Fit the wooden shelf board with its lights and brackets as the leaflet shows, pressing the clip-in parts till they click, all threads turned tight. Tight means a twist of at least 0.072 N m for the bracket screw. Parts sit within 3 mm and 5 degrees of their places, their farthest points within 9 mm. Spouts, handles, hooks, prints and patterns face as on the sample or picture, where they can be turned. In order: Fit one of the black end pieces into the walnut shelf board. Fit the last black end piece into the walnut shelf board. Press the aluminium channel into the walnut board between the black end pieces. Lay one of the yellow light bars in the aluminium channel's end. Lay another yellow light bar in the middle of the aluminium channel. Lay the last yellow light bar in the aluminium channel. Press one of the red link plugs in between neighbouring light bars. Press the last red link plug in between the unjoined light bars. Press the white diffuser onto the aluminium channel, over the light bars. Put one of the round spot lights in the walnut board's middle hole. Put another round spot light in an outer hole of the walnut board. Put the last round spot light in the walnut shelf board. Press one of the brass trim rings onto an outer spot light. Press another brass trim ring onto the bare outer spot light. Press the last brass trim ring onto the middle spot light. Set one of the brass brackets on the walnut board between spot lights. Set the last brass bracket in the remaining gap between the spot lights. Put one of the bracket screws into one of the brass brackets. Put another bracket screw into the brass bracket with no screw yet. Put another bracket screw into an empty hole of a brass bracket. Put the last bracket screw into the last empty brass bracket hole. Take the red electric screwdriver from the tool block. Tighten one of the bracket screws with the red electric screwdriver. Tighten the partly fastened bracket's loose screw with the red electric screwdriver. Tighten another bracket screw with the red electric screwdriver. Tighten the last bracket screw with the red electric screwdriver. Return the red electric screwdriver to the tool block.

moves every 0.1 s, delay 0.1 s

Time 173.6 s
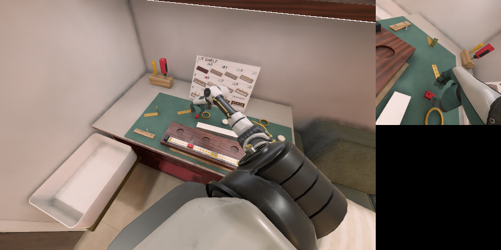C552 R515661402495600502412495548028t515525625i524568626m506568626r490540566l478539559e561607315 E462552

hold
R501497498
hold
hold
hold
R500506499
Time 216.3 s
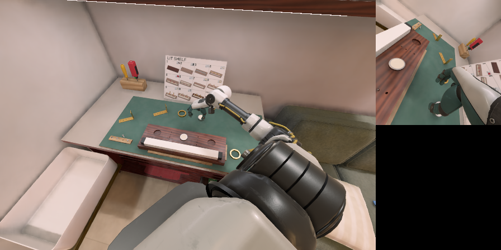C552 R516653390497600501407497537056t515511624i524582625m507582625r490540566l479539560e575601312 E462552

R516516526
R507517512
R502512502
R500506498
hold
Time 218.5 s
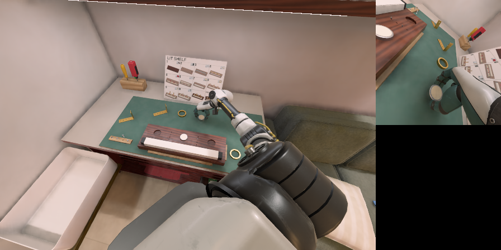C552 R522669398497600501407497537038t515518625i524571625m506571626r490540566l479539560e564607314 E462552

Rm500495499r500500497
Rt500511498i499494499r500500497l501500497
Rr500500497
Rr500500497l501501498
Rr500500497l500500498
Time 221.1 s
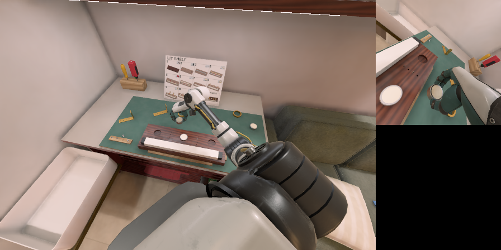C552 R485653378498600501402497518036t515521624i524571625m506571625r490543556l478542551e548618307 E462552

R446498471500492500500
R450500473500493500500
R455504475500493500500
R466508482500495500500
R480512489500497500500
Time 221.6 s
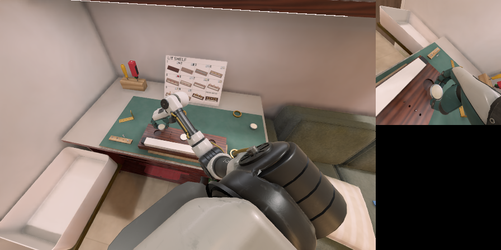C552 R459655365498600500400498505036t515521624i524571625m506571625r490543556l478542551e520624298 E462552

R492510495
hold
hold
hold
hold
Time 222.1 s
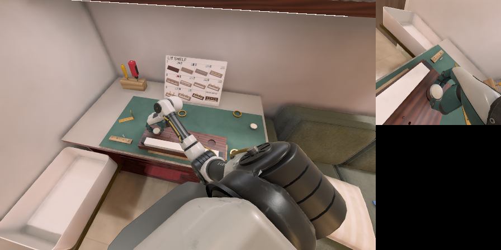C552 R455658363498600500400498503036t515521624i524571625m506571625r490543556l478542551e518624297 E462552

hold
hold
R500499499
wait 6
R500499499
R500501500500500502500
R500503500t499510499i499493499m501495499
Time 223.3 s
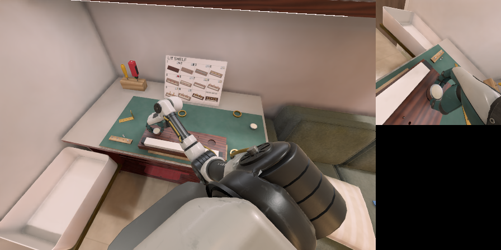C552 R455659363497600500400497503036t515521624i524571625m506571625r490543556l478542551e518624297 E462552

R500505500
R500504499
R500504498
R500504499
Rt502512498i500495499
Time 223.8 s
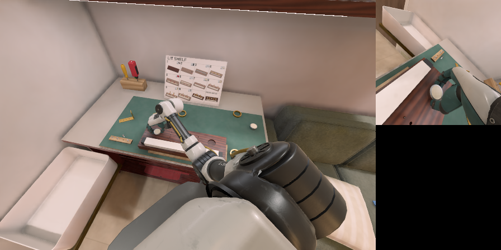C552 R455661364496600500400496503036t514520625i523571625m507571625r490543556l478542551e519625297 E462552

hold
hold
hold
R499499498
hold
R500500498
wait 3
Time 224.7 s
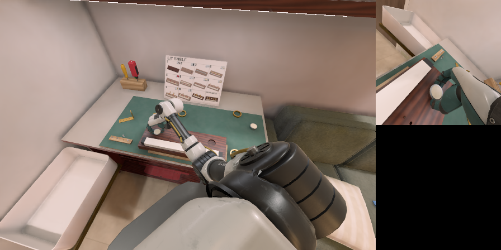C552 R455661364496600500400496503036t514520624i524571625m507571625r490543556l478542551e519625297 E462552

R500499499
hold
R499500499
Rt503511498
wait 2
R500496498
R500492498
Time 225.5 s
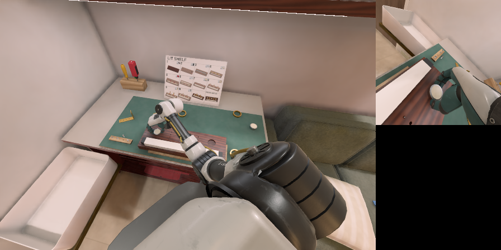C552 R455661364496600500400496503036t515520624i524571625m507571625r490543556l478542551e519625297 E462552

R499490499
R499490499
hold
hold
hold
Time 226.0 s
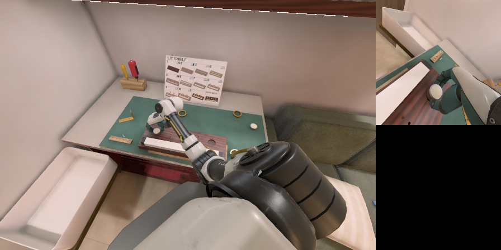C552 R455658363496600500400496503036t516520624i524571625m507571625r490543556l478542551e519624297 E462552

R500498499
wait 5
R500499499
R499501499501501500500
R499503500
R499504499
R500504499t500511498i499494499
R500504498
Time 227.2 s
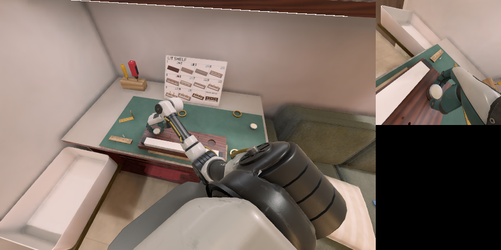C552 R455660364496600501400496504036t516520624i524571625m507571625r490543556l478542551e519625297 E462552

R500503498
hold
hold
R500496499
R500493499
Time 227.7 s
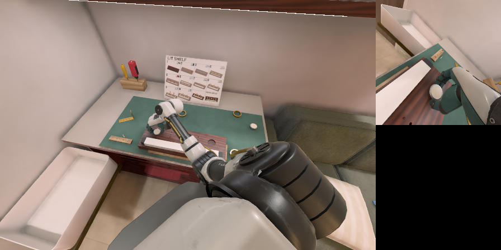C552 R455661364496600501400496504036t515520624i524571625m507571625r490543556l478542551e519625297 E462552

R499490499501500500500
R499491499
hold
hold
hold
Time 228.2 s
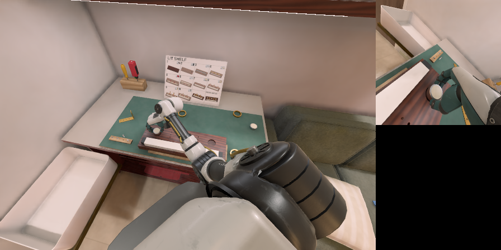C552 R455659364496600501400496504036t515520624i524571625m507571625r490543556l478542551e519625297 E462552

R500498499
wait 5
R500499499
R500501498499499500500
R500502498
R500503499
R500504499
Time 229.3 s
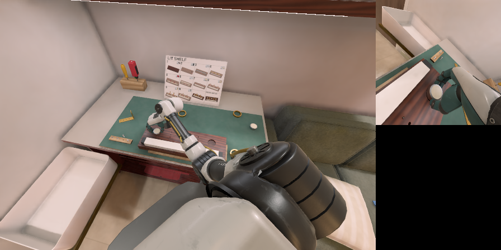C552 R455660364496600500400496503036t515520624i524571625m507571625r490543556l478542551e519625297 E462552

R500504499
R500503498
hold
hold
R500496499
R500493499
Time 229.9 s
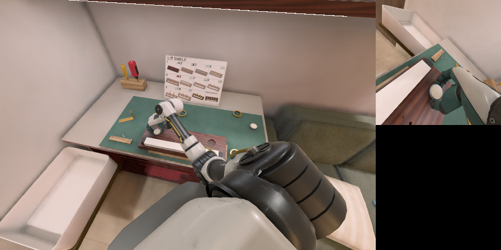C552 R455661364496600500400496503036t515520624i524571625m507571625r490543556l478542551e519625297 E462552

R499491499
R499491499
hold
hold
hold
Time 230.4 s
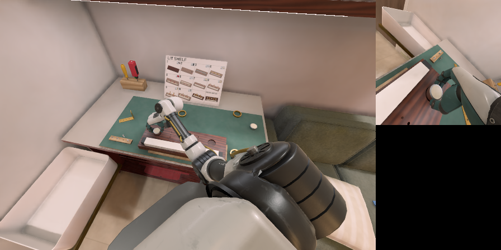C552 R455659364496600500400496503036t515520624i524571625m507571625r490543556l478542551e519624297 E462552

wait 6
R500499498
R500501498
R500503498
R500504498
R500503499
R500502499500501500500
